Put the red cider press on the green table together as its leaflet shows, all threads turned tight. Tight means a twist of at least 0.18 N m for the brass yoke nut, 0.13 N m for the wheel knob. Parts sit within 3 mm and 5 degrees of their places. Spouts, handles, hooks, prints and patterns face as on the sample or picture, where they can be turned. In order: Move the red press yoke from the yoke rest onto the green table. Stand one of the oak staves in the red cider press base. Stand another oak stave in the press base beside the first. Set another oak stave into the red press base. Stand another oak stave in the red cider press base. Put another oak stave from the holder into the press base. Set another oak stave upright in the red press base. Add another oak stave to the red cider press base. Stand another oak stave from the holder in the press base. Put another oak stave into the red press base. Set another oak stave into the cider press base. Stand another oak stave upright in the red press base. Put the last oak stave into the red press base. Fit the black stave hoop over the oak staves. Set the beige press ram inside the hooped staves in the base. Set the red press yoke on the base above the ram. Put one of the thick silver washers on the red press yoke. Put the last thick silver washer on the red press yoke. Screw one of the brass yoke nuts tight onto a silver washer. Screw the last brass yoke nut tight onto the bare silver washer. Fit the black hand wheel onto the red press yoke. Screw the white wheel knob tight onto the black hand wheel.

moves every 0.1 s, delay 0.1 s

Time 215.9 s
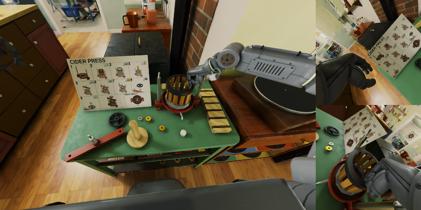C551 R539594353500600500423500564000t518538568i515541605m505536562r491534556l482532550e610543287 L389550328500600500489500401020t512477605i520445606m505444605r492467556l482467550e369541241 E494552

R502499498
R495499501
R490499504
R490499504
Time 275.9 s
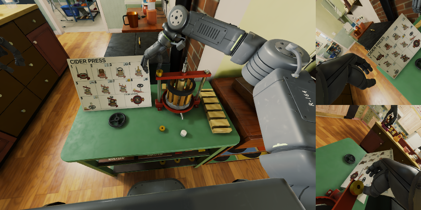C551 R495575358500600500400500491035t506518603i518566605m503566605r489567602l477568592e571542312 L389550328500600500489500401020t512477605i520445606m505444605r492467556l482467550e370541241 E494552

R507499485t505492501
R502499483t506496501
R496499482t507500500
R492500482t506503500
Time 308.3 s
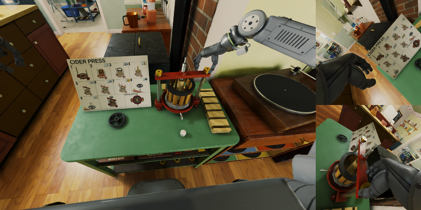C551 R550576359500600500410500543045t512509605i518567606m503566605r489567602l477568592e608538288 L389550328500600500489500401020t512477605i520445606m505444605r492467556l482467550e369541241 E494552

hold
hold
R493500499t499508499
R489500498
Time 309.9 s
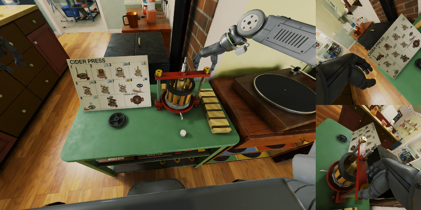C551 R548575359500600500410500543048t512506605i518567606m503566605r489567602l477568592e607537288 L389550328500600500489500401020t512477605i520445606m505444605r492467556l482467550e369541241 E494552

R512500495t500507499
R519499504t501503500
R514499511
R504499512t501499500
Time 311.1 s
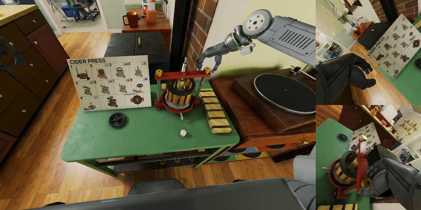C551 R554575359500600500409500543040t512513604i518566606m503566605r489566602l477568592e609539286 L389550328500600500489500401020t512477605i520445606m505444605r492467556l482467550e369541241 E494552

Rt500511500i500489500m500489500r500489500l500490500
Rt500503500m500494500r500495500l500495500
Rt501504499i500496499m500499499r500495500l500495500
Rt502515496i500491497m500497498
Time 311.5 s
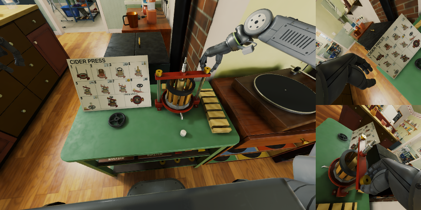C551 R555575360500600500409500543024t512520605i518557606m503556606r489554602l477556592e609539286 L389550328500600500489500401020t512477605i520445606m505444605r492467556l482467550e369541241 E494552

Rt503526491i499486495m500494497
Rt502527490i499485495m500493497
Rt501524491i499484495m500491497r500498500l500498500
R500499499500501500500t501519494i499486496m501492498r500497500
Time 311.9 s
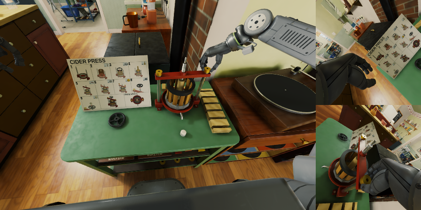C551 R555576360500600500409500543021t513523604i518556606m503556605r489551602l477552592e609539286 L389550328500600500489500401020t512477605i520445606m505444605r492467556l482467550e369541241 E494552

R500499499500507500500l500498500e502495496
R500499499500515500500t500519494
R500499499500520500500m500493497
R501499499500523500500
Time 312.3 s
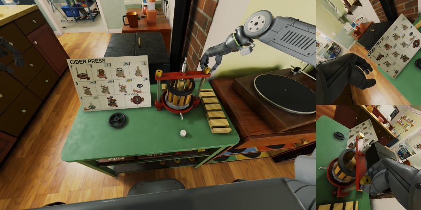C551 R555576360500600500414500551021t513522604i518556606m504555606r489548602l477550592e610538285 L389550328500600500489500401020t512477605i520445606m505444605r492467556l482467550e369541241 E494552

R501499499500523500500
R501499500500523500500
R501499500501523500500
R501499500501524500500
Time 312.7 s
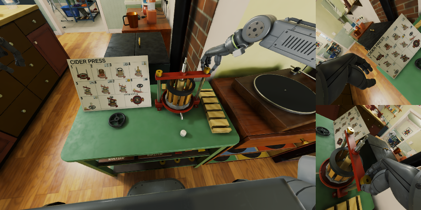C551 R555576360500600500428500569021t512522604i518555606m503555606r489548602l477550592e612537282 L389551328500600500489500401020t512477605i520445606m505444605r492467556l482467550e369541241 E494552

R501499499501524500500t502522492i499486495m501492497
R501499499500524500500t503525491i499484495m501491497e499491498
R501499499500524500500t503527490i499483494
R501499499500523500500
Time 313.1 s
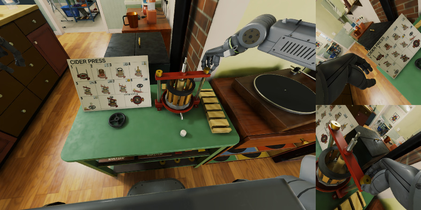C551 R555576360500600500452500588021t512522604i518555606m504556606r489548602l477550592e612536281 L389551328500600500489500401020t512477605i520445606m505444605r492467556l482467550e369541241 E494552

R501499499500523500500m500490496
R501499499500524500500
R502499499500524500500
R502499499500524500500t504525490
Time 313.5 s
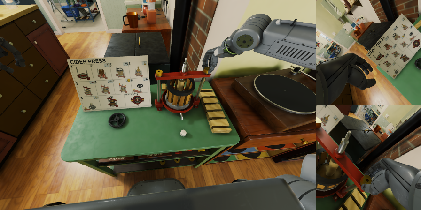C551 R555576360500600500477500597020t511523604i518555606m503556606r489548602l477550592e612533281 L389551328500600500489500401020t512477605i520445606m505444605r492467556l482467550e369541241 E494552

R502499499500524500500
R502499499500524500500t504524491i499484494e490489508
R502499499500524500500
R502499499500522500500
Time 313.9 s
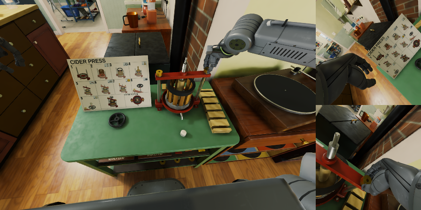C551 R555576360500600500504500600020t511522604i518555606m503556606r489548602l477550592e610531283 L389551328500600500489500401020t512477605i520445606m505444605r492467556l482467550e369541241 E494552

R502499499500516500500
Rt506526491
Rt507527490
hold
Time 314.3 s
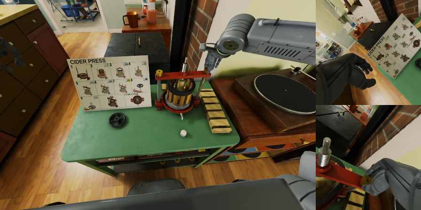C551 R555576360500600500521500598020t509522604i518555605m503556606r489548602l477550592e607528285 L389551328500600500489500401020t512477605i520445606m505444605r492467556l482467550e370541241 E494552

hold
R503498498t506521493i499488496m500492497
Rt502507499i500496499m500497499
Rt500499500i500501500m500501500r500501500l500501500
R502498498t500499500i500501500m500501500r500502500l500502500
R502498498t500499500i499502500m500502500r500503500l500503500
Rt500498500i499502500m500502500r500503500l500503500
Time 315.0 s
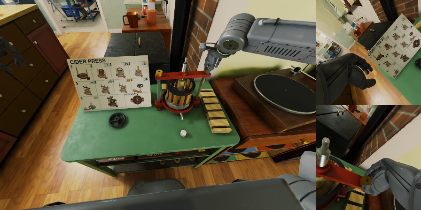C551 R555575360500600500521500598024t509520604i518557606m503558606r489549602l477551592e607528285 L389550328500600500489500401020t512477605i520445606m505444605r492467556l482467550e369541241 E494552

Rt501495499i499505499m500505499r500507500l500507500
Rt502493499i499508499m500506499r500514500l499514500
Rt502495500i500507499r500513500l500511500
Rt502498501i500503500l501508500
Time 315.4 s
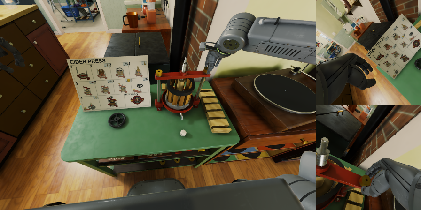C551 R555575360500600500521500598033t510516604i517562605m503562605r489556602l476559592e606528286 L389550328500600500489500401020t512477605i520445606m505444605r492467556l482467550e369541241 E494552

R500500499500490500500
R500500499500473500500
R501500499500456500500i500499500
R502499499500446500500e515515487
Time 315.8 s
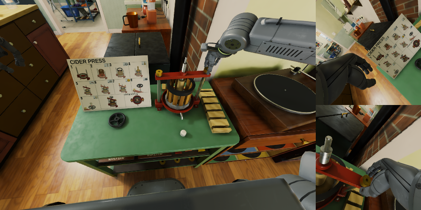C551 R555575360500600500511500599038t512514605i517565605m503565605r489565602l477567592e608529284 L389551328500600500489500401020t512477605i520445606m505444605r492467556l482467550e369541241 E494552

R502499499500443501500
R501498500501442501500
R500498500501442501500
R500498500501441502500
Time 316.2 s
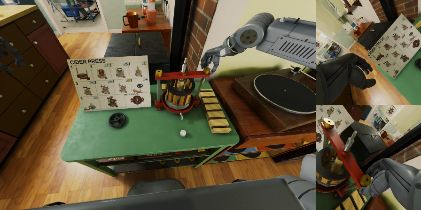C551 R555576360501600498451502587038t512514605i517565605m503565605r489565602l477567592e612535281 L389551328500600500489500401020t512477605i520445606m505444605r492467556l482467550e369542241 E494552

R500499500501451502500
R501501500501468502500
R501501499501485501500
hold
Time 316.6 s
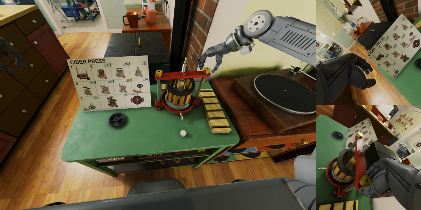C551 R555576360500600499412500547038t512514605i517565605m503565605r489565602l477567592e610538286 L389551328500600500489500401020t512477605i520445606m505444605r492467556l482467550e369542241 E494552

R501500498
hold
Rt501506500i500495500m500495500r500494500l500496500
Rt501512500i500489500m500489500r500489500l500490500
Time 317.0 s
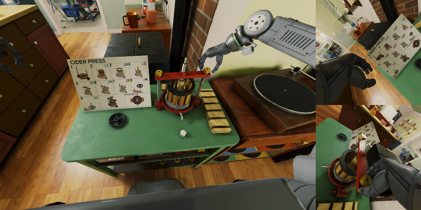C551 R555576360500600500410500543038t512514605i517564605m503565605r489565602l477567592e609539286 L389551328500600500489500401020t512477605i520445606m505444605r492467556l482467550e369542241 E494552

Ri500489500m500489500r500489500l500490500
Rt500508498i500497499m500498499r500495500l500494500
Rt501515495i500493498m500499499
Rt502525490i500488496m501497498
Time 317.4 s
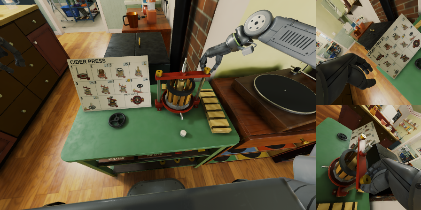C551 R555576360500600500410500543023t513522605i517558605m503557605r489554602l477557592e609539286 L389551328500600500489500401020t512477605i520445606m505444605r492467556l482467550e369542241 E494552

Rt503525490i500487496m501495498
Rt503525490i499484495m501492497r500498500l500498500
Ri499483495l500497500
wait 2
R499499499500507500500e501495497
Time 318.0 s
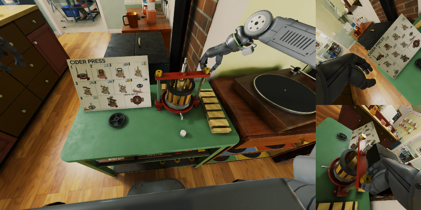C551 R555576360500600500410500543020t513525604i518558605m504557605r489553602l477554592e609539286 L389551328500600500489500401020t512477605i520445606m505444605r492467556l482467550e369542241 E494552

R499499499500515500500
R499499499500521500500
R500499499501523500500
R500499500501524500500
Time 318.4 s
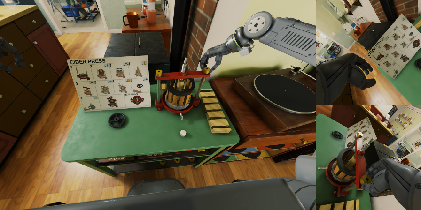C551 R555576360500600500416500554020t511524604i518557605m504557605r489553602l477554592e610537284 L389550328500600500489500401020t512477605i520445606m505444605r492467556l482467550e369542241 E494552

R500499500500524500500t508525490
R501498500500524500500
R501499501500523500500t511526490i498486496m499492498
R501499500501519500500e500493497
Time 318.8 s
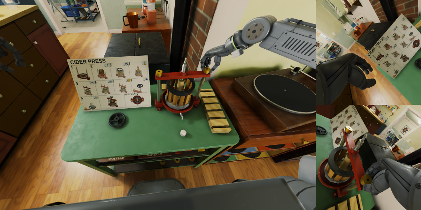C551 R555576360500600500433500575020t508524604i519556605m504557605r489553602l477554592e612536282 L389551328500600500489500401020t512477605i520445606m505444605r492467556l482467550e369541241 E494552

R501499500501514500500
R501499500501511500500t513526489i498486495
R501499501500509500500
R501499501500509500500
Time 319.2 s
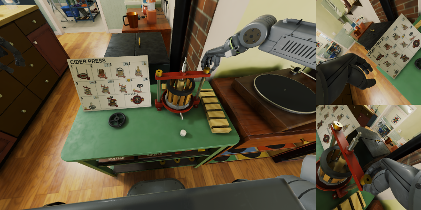C551 R555576360500600500448500585020t508524604i519556605m503557605r489553602l477554592e612535281 L389550328500600500489500401020t512477605i520445606m505444605r492467556l482467550e369541241 E494552

R501500499500500500500t514527489
hold
hold
Rt515527488i498485495
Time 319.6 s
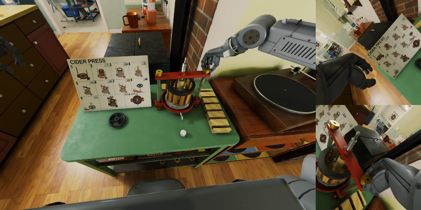C551 R555576360500600500450500587020t508524604i519557605m503557605r489553602l477554592e612534280 L389550328500600500489500401020t512477605i520445606m505444605r492467556l482467550e369541241 E494552

hold
Rt513524490i498486495m500493497
R500499500t507511497i499494498m500497499
R500498500t500499500i501500500m500501500
Rt500499500i500501500r500501500l500501500
Rt500499500i500502500m500502500r500502500l500502500
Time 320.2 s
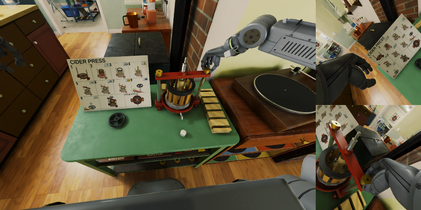C551 R555576360500600500449500586021t508523604i519557605m503557605r489553602l477554592e612535281 L389550328500600500489500401020t512477605i520445606m505444605r492467556l482467550e369541241 E494552

Rt501499500i499502500m500502500r500503500l500504500
Rt501497500i500504500m500504500r500505500l500505500
Rt503491500i500507500m500507500r500510500l500511500
Rt504492500i499505500m500504500r500509500
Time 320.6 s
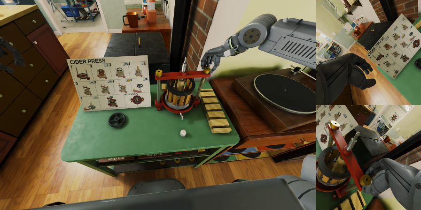C551 R555576360500600500450500586027t508521604i519560605m503560605r489556602l477557592e612534280 L389550328500600500489500401020t512477605i520445606m505444605r492467556l482467550e369541241 E494552

Rt503495500i499502500
R501495499t502499500
R501483498
R497472494500499500500t501497500i500504500m500504500r500504500l500504500
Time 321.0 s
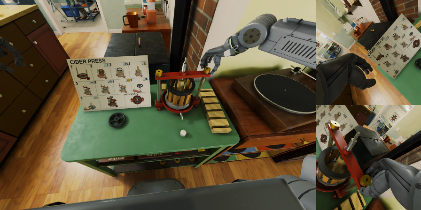C551 R555575360500600500450500587038t512514604i518565605m503564605r489565602l477566592e612534280 L389550328500600500489500401020t512477605i520445606m505444605r492467556l482467550e369541241 E494552

R485470482500496500500t500491500i500509500m500510500r500509500l500509499
R472477469500494500500t500486500i500514500m500515500r500514500l500513498
R462495459500493500500i500511500e500492496
R458510454500493500500
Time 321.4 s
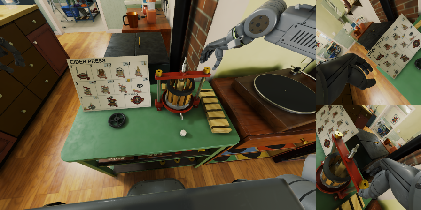C551 R551567356500600500447500585054t512506604i518573605m503573605r489573603l477575591e612532280 L389550328500600500489500401020t512477605i520445606m505444605r492467556l482467550e369541241 E494552

R456521451500492500500l500502499
R456526450499492500500i500501500
R456528450499492501500
R456528451499492501500
